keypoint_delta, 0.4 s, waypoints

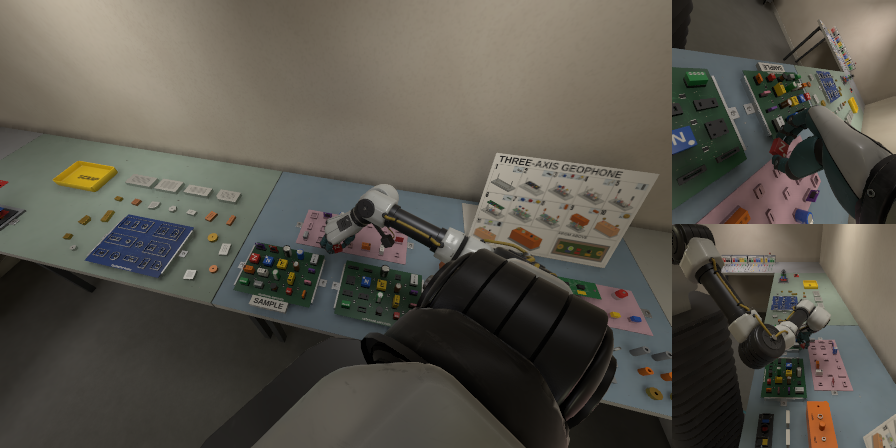R 3 666 436, -8 98 17, -95 -2 -32, 22, tips 15 29 124, 23 65 125, 7 65 125, -10 43 56, -22 42 51. Base. Head -41 52. Camera 737, 0 79 62, 100 0 0

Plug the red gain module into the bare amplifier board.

R541510451453500485506501465t501512497i499495499m500495498r500500500l500500500 B500500500
